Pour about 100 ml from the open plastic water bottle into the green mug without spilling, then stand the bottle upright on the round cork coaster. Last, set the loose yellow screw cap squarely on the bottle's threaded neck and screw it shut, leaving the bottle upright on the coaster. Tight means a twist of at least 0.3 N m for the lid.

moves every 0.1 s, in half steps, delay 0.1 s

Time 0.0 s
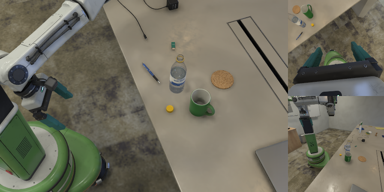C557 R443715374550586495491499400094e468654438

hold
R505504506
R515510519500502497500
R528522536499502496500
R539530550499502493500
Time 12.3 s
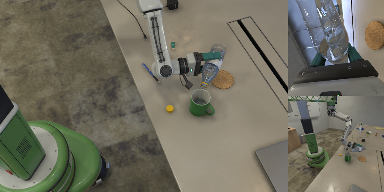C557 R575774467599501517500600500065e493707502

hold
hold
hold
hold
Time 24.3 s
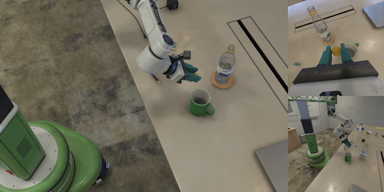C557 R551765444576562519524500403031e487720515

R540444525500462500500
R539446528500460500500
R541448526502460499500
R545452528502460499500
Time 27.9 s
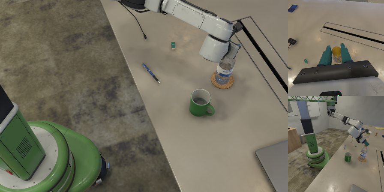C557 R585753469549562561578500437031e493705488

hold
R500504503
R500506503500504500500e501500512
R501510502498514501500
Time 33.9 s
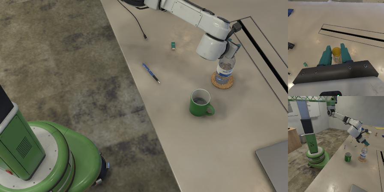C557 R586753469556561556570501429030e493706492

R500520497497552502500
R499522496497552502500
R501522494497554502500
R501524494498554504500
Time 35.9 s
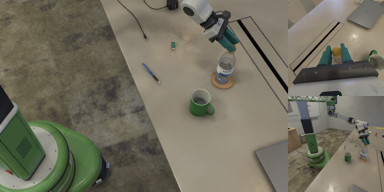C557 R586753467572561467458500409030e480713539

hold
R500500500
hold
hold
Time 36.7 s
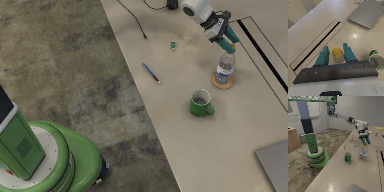C557 R586753467572562469460500408046e481713539

R500500503500442500500
R501498507500424500500
R501496507502414499500
R501496507502408499500
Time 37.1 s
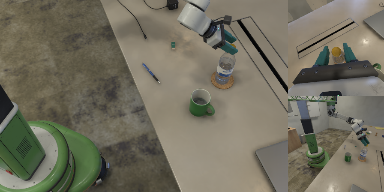C557 R586753468578562502503500400046e484713531

R499496508502406499500
R497496505502408499500
R492496503502422499500
R491498502502440499500
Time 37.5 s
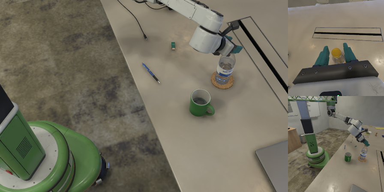C557 R586753469561562549563500422046e492709504

R494500502500464500500
hold
R498500501
hold
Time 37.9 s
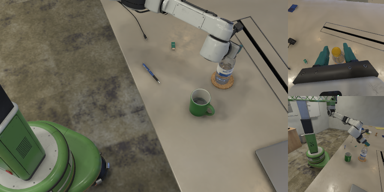C557 R585753470549562561578500438046e493705487

hold
R500500500500500500460
R500500500500500500460
R500498500500500500460
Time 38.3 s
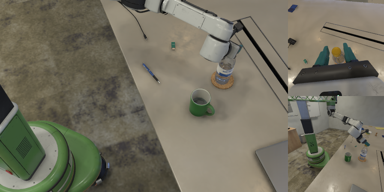C557 R585753470549562561578500438046e493705487

R500498500500500500460
R500498500500500500465
hold
R499502498
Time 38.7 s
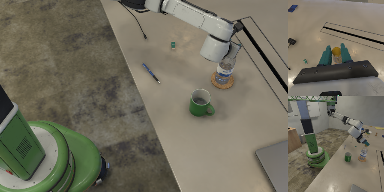C557 R585753470549562561578500438031e493705487

R500506500
R500510500500504500500
R500514500498514501500
R500516500500526503500
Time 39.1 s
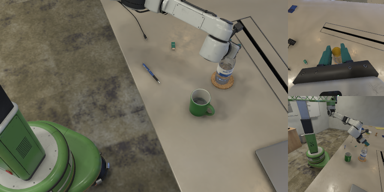C557 R586753469551561560577500436031e493705487

R502518499498540504500
R502520499498548504500
R502520499498552504500
R500520497500554503500
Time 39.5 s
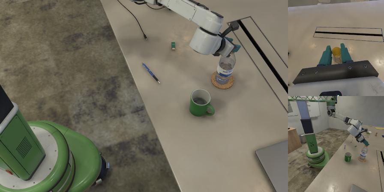C557 R586753469566562544555500417031e492710503

R499522496498554504500
R499522496498554504500
R499524496499554506500
R499524496501554504500
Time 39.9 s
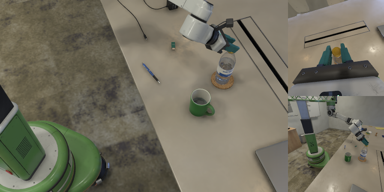C557 R586753468577561516520500402031e488713521

R499526496501554504500
R498526497499554506500
R496526495499554506500
R496526495501550504500
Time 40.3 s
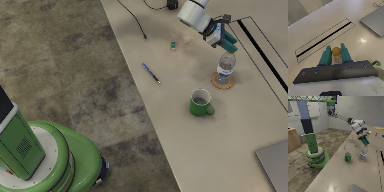C557 R586753467578561486483500402031e483715533

R498526497502540506500
R499526498502526506500
R499526498501514504500
hold
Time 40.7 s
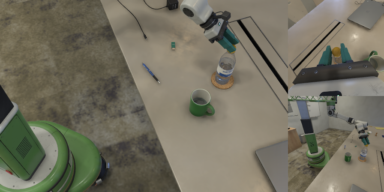C557 R586753467572561468459500409031e480715538

hold
hold
R500514500502500503500
R500504500502500503516
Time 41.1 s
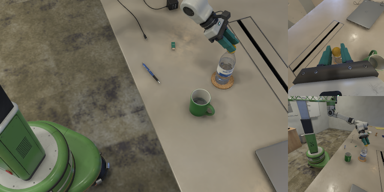C557 R586753467572561467458500409031e480715538

R500502500501500502500
hold
hold
hold
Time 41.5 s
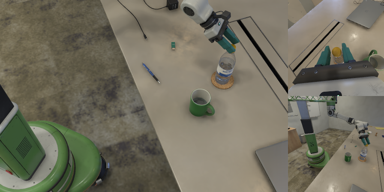C557 R586753467571562467458500409043e480715538

hold
R500500500501496502500
R503506500501478502500
R508512501501456502500
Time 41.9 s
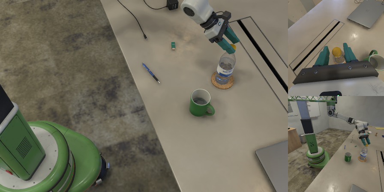C557 R586753467572562469461500408047e480714538

R512518506501434504500
R513518510501416504500
R514520517500404503500
R513522523500396503500
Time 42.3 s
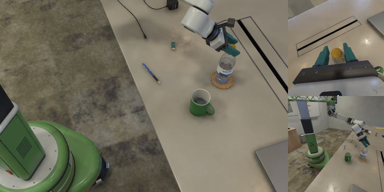C557 R589757468576565507509500400047e485714527

R506520523500404503500e531490349
R496516518500424503500e519488368
R493514513500452503500e510490409
R497506505501478502500e503490455
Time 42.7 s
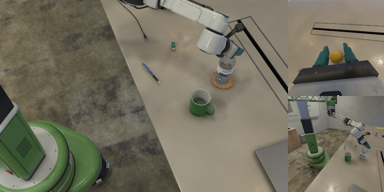C557 R590761473557567548565499424047e492712499

hold
hold
R500500500
R505508506
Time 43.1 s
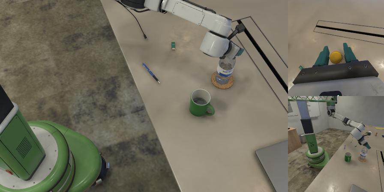C557 R590762473554567551569500427047e492711494

R513516513
R517520515
R515516513500500500492
R509510508
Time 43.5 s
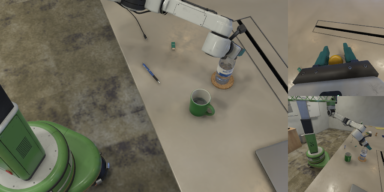C557 R592765476554567551569500427047e492711492

hold
hold
R500498500500500500492
hold
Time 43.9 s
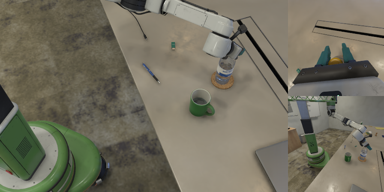C557 R593766476554567551569500427034e492710490

R500500500500500500492
hold
R500502500500500500492
R500510500
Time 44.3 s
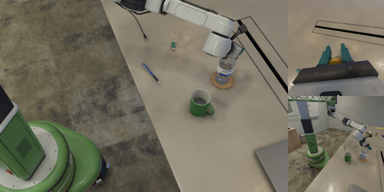C557 R593766476554567551569500427032e492710490

R499520498
R498524501
R498528501
R498526504
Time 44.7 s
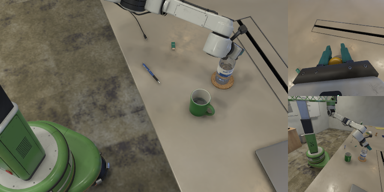C557 R593767476554568550568500427031e492710489

hold
hold
R498530501502506499500
R502536499502514499492
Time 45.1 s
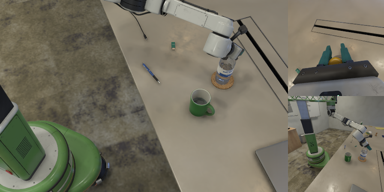C557 R594767476554568550568500427031e492710489

R505540496503524498500
R505542493503532498500
R504546492504534499500
R504546492504536499500
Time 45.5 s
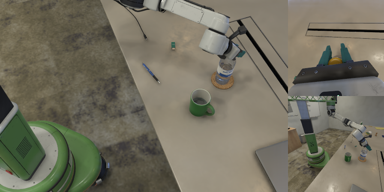C557 R595767474563568538553498415032e491714498

R503546490504536499500
R503546490503536498500
R501544489503536498500
R501544489503536498500
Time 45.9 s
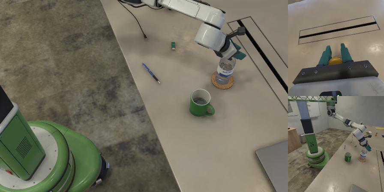C557 R596768471570568522530499405032e489718507

R501544489503538495500
R500544487503538495500
R499546488503538498500
R496546488503538498500
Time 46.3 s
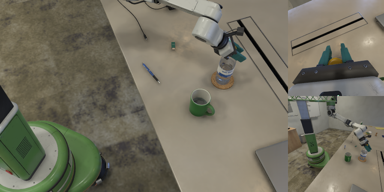C557 R597768468573568503505499400032e487720514

R494546489503538498500
R494546489503536498500
R494546492503530498500
R495546497503522495500
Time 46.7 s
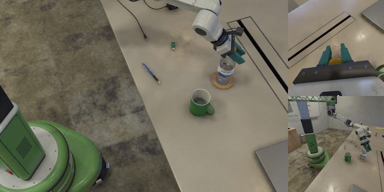C557 R597768464572568484480498402032e486721519

R496546501503512495500
hold
hold
R498550507
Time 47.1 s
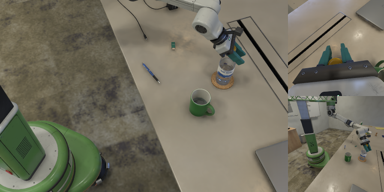C557 R596767463571568479474498404031e485721520

R498554507503502498500
R498556504503506498500
R497556502503510495500
R494556502503512495500e492518503
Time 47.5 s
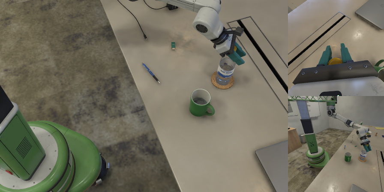C557 R596768463570568478472498404031e485721520

R494556502503512495500e495510507
R496556501502510496500e495510504
R490556485502514496500e504494499
R486558475502518496500e513466497
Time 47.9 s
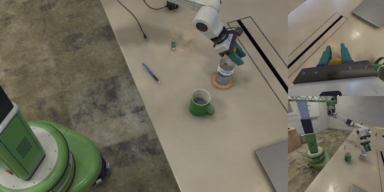C557 R596768462569568473466498406031e486719521

R489558493e518450496
R498556520500504497500e512460499
R500556523e505494496
R500556516
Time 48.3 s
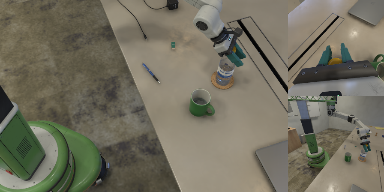C557 R596768461567568469460498408032e490704521

hold
hold
R498542507
R498528504502500496500
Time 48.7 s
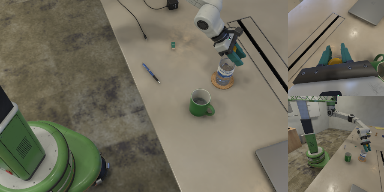C557 R596768461566568469460498408032e490703521

R501514502
R503504500502500496522e502494496
R503500500e502492496
Re502496499
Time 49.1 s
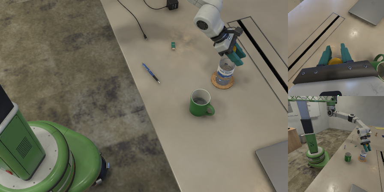C557 R596767462567568470460498408032e490702522

hold
hold
hold
hold
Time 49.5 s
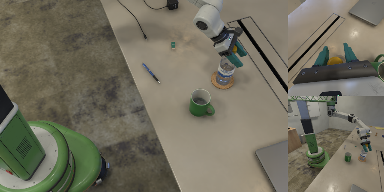C557 R596767462568567470460499408053e490702522

hold
R498500501
R491492505
R483480508500500500526
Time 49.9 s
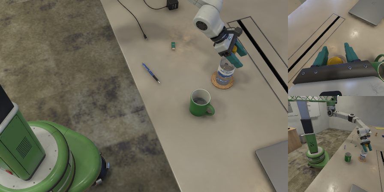C557 R596767462568567470460499408054e490702522

R473462511
R463450514e490436543
R452440517501492502500
R445432518500484503500
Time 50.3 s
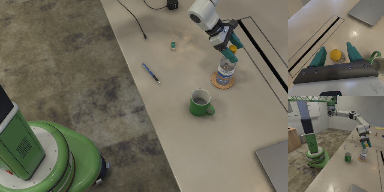C557 R589759464568567470461499408071e489693529

R441428516498478501500
R443430514500476500500
R450438511500478500500
R459448509501480502500
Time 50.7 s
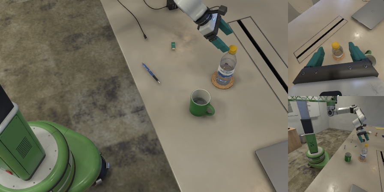C557 R577744468572567481475499403080e486673535

R469462506501484502500
R478474502500490500500
hold
R497496500
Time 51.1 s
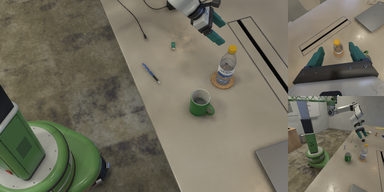C557 R572737469573567488485499401080e483666537

hold
hold
hold
hold
